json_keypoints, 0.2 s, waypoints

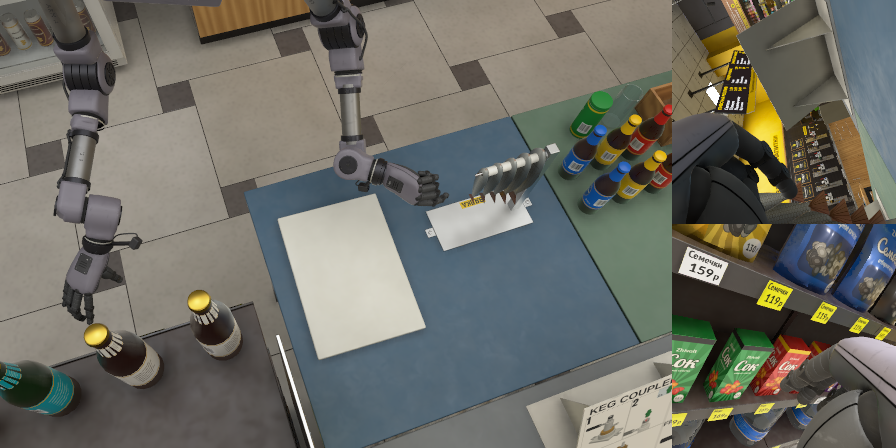R 526 -173 45, 21 -1 -98, 89 -40 20, 96, tips 15 -12 123, 26 105 124, 5 106 125, -16 106 122, -40 102 103. L 240 608 151, -33 92 -21, -89 -38 -24, 24, tips 15 -19 124, 23 -74 126, 5 -43 74, -11 -40 66, -27 -37 59. Base. Camera 913 346 1340, -42 1 -91, -4 100 3
{"right": {"points": [500.1, -171.8, 162.3, 473.8, -149.4, 33.6, 577.6, -195.9, 56.6], "thumb": [15.1, -12.1, 123.1], "index": [25.9, 105.4, 124.4], "middle": [5.0, 106.3, 125.3], "ring": [-16.1, 106.2, 121.7], "little": [-39.7, 102.0, 103.2]}, "left": {"points": [280.6, 498.0, 176.2, 220.7, 599.8, 145.6, 260.3, 616.7, 156.3], "thumb": [15.1, -19.3, 124.2], "index": [22.9, -73.8, 125.9], "middle": [5.0, -43.4, 74.3], "ring": [-11.3, -40.1, 65.9], "little": [-27.0, -37.4, 59.4]}, "base": [0.0, 0.0, 0.000]}

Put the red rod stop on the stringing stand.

{"right": {"points": [500.2, -171.7, 162.2, 473.9, -149.4, 33.5, 577.6, -195.9, 56.5], "thumb": [15.0, -12.0, 123.1]}, "left": {"points": [231.5, 457.6, 173.3, 179.3, 548.5, 110.8, 218.5, 566.8, 120.5], "thumb": [15.0, -18.9, 124.3], "index": [22.9, -73.5, 125.9], "middle": [5.0, -43.8, 73.4], "ring": [-11.3, -40.1, 66.2], "little": [-27.4, -37.3, 58.6]}, "base": [-0.2, 0.5, 0.000]}
